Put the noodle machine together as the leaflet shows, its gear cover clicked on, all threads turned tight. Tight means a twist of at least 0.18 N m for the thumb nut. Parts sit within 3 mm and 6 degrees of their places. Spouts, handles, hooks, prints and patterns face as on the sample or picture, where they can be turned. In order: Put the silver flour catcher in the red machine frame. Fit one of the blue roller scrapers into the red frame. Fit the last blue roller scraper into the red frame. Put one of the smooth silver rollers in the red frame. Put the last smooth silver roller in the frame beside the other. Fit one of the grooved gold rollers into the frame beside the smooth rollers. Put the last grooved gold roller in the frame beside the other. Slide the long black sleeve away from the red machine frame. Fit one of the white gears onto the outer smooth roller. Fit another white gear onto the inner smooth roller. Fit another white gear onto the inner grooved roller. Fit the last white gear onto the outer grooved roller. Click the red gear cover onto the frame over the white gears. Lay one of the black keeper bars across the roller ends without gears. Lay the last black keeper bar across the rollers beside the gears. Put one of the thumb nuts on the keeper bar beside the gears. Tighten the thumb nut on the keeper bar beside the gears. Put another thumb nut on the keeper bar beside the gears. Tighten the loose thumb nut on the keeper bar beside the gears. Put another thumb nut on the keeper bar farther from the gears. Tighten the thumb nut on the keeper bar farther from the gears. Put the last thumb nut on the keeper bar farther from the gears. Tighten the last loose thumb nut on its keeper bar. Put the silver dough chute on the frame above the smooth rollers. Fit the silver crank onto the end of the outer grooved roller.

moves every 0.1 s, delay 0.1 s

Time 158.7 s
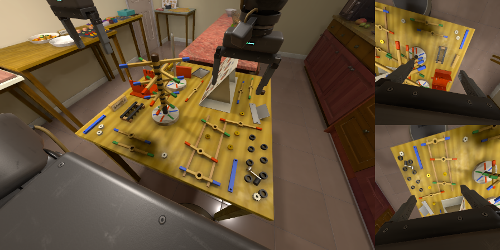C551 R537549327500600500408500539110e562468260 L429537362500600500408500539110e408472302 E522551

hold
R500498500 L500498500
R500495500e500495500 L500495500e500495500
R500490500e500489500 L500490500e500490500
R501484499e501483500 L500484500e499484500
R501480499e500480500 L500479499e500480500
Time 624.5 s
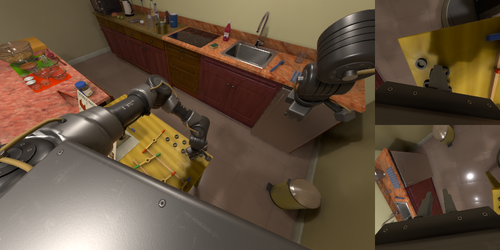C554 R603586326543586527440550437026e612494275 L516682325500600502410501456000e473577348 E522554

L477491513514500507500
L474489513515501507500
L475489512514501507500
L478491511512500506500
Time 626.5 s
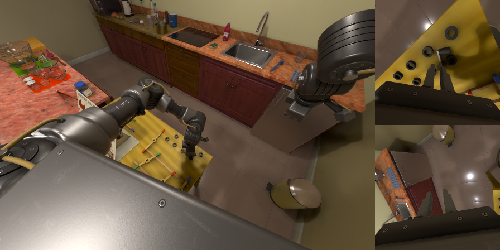C554 R603586327542586527440550437026e612494274 L505680333491599506504507400014e465579349 E522554

L505503501498472493500
L504502500498477494500
L503502500499483496500
L501501500500490498500
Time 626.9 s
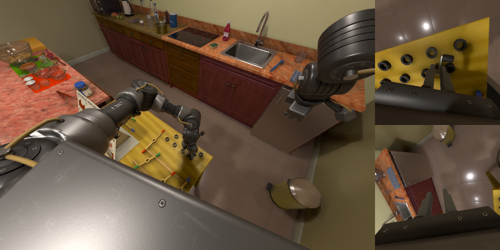C554 R603586327542586527440550437026e612494274 L507682333499600501541502409014e457583349 E522554

L501500500500496499500
hold
hold
L500501499
L501503499499500500500
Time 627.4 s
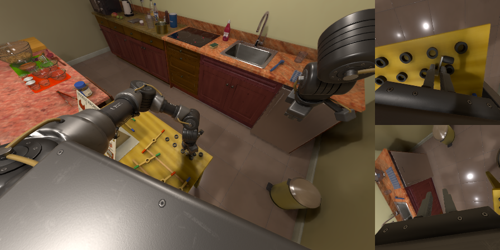C554 R603586327542586527440550437026e612494274 L507682333500600501545501411014e456583349 E522554

L501505498498500499500
L501506499
L500506499
L500505500
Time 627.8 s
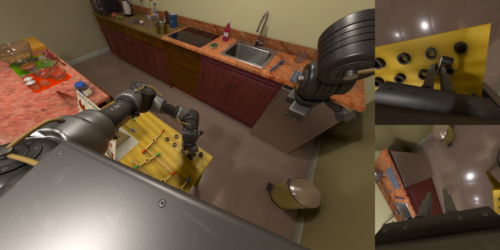C554 R603586326542586527440550437026e612494274 L507684333500600499545499411014e456584348 E522554

L500506500
L500506500
L500505500
hold
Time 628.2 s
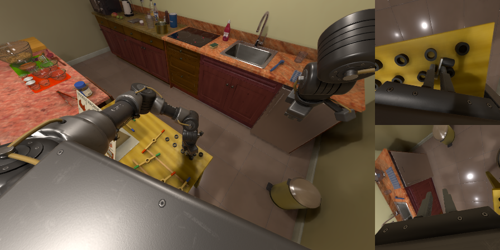C554 R603586327542586527440550437026e612494274 L507686333500600499545499411014e456586348 E522554

hold
hold
L500500499500500500486
hold
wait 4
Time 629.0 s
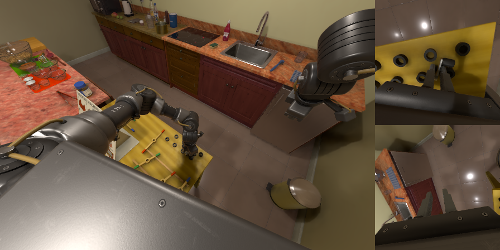C554 R603586327542586527440550437026e612494274 L507686332500600499545499411011e456586348 E522554

hold
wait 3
L500498500
L500494500
L499489500
